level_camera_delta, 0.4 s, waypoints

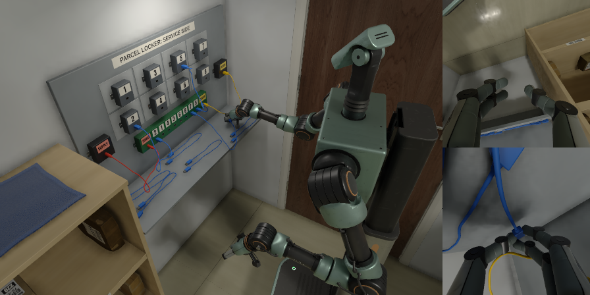R 6 987 1493, -33 69 64, -94 -27 -19, 0, tips 0 -8 143, 12 17 147, -12 1 142. L -18 1046 674, -47 82 32, -76 -20 -62, 26, tips 0 22 145, 12 -22 147, -12 -21 146. Base. Camera 1849, -3 62 78, 100 5 0

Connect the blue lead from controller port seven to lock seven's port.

R501499498500500500501t500511495i500481493m500499500 L500500499t500499500i500500500m500500500 B501500500
